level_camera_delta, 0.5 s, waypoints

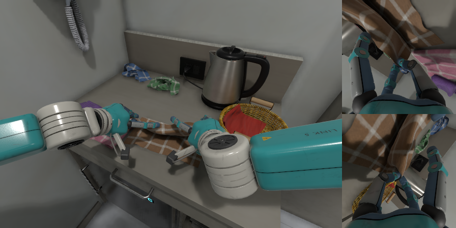R 78 323 309, -3 54 84, 33 -79 51, 0, tips 0 -6 123, 75 0 122, 0 8 123, -75 0 122. L -109 330 355, 36 59 72, -21 81 -55, 0, tips 0 4 124, 76 0 121, 0 -4 127, -75 0 122. Base. Head 13 41. Camera 531, 0 66 75, 100 0 0

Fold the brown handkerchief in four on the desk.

R514481533489514508500t500508495i500500500m500487492r499500500 L510483523490500504500t500481486i500500500m500533478r500500500 B500500500 E501500
